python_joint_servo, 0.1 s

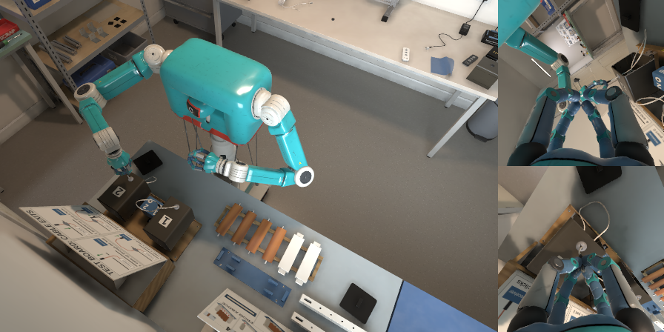R joints 68 43 -54 100 79 -100 -23, 464 -162 236, 2 2 -100, 1 100 2, 2, tips 0 -7 122, 10 0 123, 0 8 122, -6 0 122. L joints 5 37 -26 137 88 -42 -32, 290 51 285, 15 -99 -7, -18 4 -98, 11, tips 0 14 120, 10 0 119, 0 -10 119, -11 0 119. Torso joints 469. Base. Camera 773 596 1337, -46 -26 -85, -51 86 2
right.servo_j([1.187, 0.746, -0.950, 1.749, 1.372, -1.743, -0.406])
right.gripper.move(0.002)
right.move_thumb(0.000, -0.007, 0.122)
right.move_index(0.010, 0.000, 0.123)
right.move_middle(0.000, 0.008, 0.122)
right.move_ring(-0.006, 0.000, 0.122)
left.servo_j([0.088, 0.645, -0.462, 2.393, 1.534, -0.731, -0.564])
left.gripper.move(0.011)
left.move_thumb(0.000, 0.014, 0.120)
left.move_index(0.010, 0.000, 0.119)
left.move_middle(0.000, -0.010, 0.119)
left.move_ring(-0.011, 0.000, 0.119)
torso.move(0.469)
base.move(0.000, 0.000, 0.000)

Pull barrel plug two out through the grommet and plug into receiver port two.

right.servo_j([1.245, 0.818, -0.916, 1.820, 1.457, -1.739, -0.396])
right.gripper.move(0.000)
right.move_thumb(0.000, 0.017, 0.103)
right.move_index(-0.026, 0.000, 0.090)
right.move_middle(0.000, -0.026, 0.091)
right.move_ring(0.025, 0.000, 0.094)
left.servo_j([0.091, 0.645, -0.461, 2.396, 1.532, -0.731, -0.558])
left.gripper.move(0.023)
left.move_thumb(0.000, 0.019, 0.122)
left.move_index(0.018, 0.000, 0.123)
left.move_middle(0.000, -0.018, 0.123)
left.move_ring(-0.018, 0.000, 0.123)
torso.move(0.468)
